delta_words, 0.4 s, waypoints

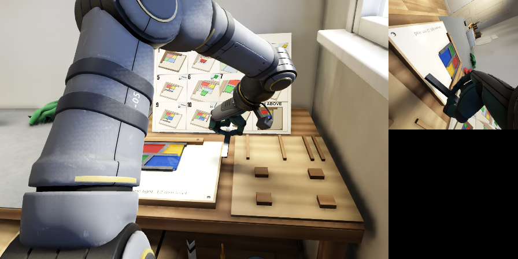R 59 323 625, 13 91 39, -95 0 33, 3, tips 15 27 90, 16 47 91, 5 37 54. Base. Camera 1269, -3 44 90, 100 7 0

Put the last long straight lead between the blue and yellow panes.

R left 70 down 30 away 10 tipnear 17 ccw 10 tipleft 4 close 3t500503499i501496498 B499499500
